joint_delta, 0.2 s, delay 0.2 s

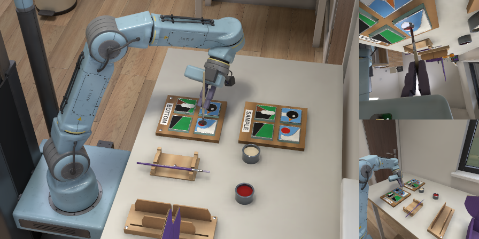R joints -37 19 -11 87 -81 134 80, 453 97 99, -19 -71 -68, 97 -25 -1, 6. Torso joints 199. Camera 672 -1070 1193, -17 70 -70, 98 21 -3

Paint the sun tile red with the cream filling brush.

R487480509531507494531494
